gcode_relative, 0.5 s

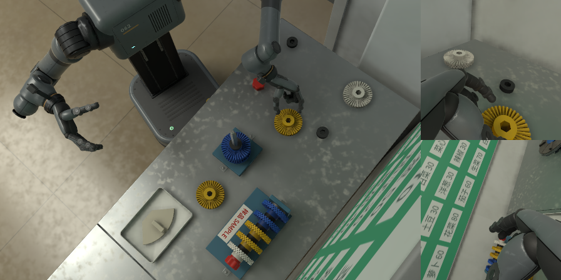R 379 -306 390, 64 77 6, 74 -59 -34, 96, tips 17 -13 122, 29 106 124, 6 107 125, -18 107 121. L 571 252 62, 59 -36 -73, -44 -89 9, 37, tips 17 -10 124, 27 -83 125, 6 -43 75, -13 -40 67. Base. Camera 978 -137 1534, -31 7 -95, 55 82 -12

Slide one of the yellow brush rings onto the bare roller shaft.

T2 G91 G1 X13.7 Y-8.0 Z-28.6 A0.0 B0.1 C0.5 S37.1
